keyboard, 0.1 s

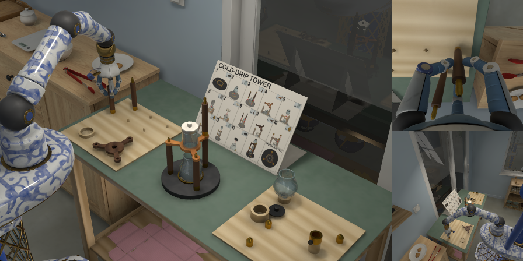R -368 1153 1929, -1 100 0, -27 0 96, 19, tips 0 -17 147, 17 10 147, -15 8 147. Base. Camera 1256, -1 57 82, 100 1 0

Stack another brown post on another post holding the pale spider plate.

> x18 thumb 0 3 -1 index -4 -2 -2 middle 4 -2 -2
